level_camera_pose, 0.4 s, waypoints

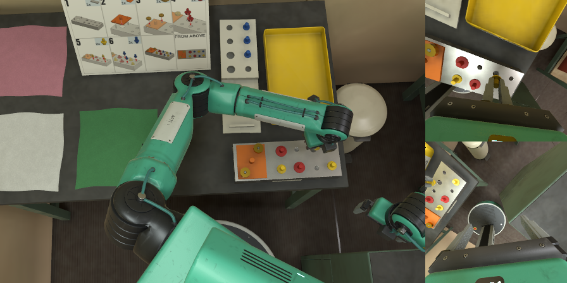R 413 1127 91, 0 100 0, 82 0 -57, 110. L 307 1268 330, 0 100 -1, 97 0 24, 12. Base. Camera 2221, 0 97 26, 100 0 0
R603782273500600500582500443110 L577817333500600499597500524012 B500500500

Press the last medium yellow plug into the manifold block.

L577819332500600499597500524000
